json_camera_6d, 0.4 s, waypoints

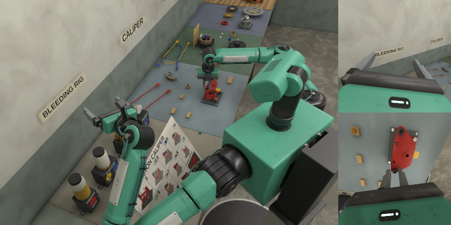R 219 -148 1515, 6 71 70, 99 2 -10, 22. L -224 -22 886, -66 -45 60, 75 -33 57, 110. Base. Camera 1099, -6 -70 -71
{"right": {"position": [0.219, -0.148, 1.515], "rotation": [0.090, -0.705, 0.703, 0.994, 0.022, -0.105], "gripper": 0.022}, "left": {"position": [-0.224, -0.022, 0.886], "rotation": [0.061, -0.829, -0.556, 0.751, -0.328, 0.572], "gripper": 0.110}, "base": [0.000, 0.000, 0.000]}

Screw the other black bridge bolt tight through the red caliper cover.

{"right": {"position": [0.219, -0.149, 1.515], "rotation": [-0.765, -0.423, 0.486, 0.641, -0.570, 0.513], "gripper": 0.022}, "left": {"position": [-0.224, -0.023, 0.886], "rotation": [0.062, -0.829, -0.556, 0.751, -0.328, 0.573], "gripper": 0.110}, "base": [0.000, 0.000, 0.000]}
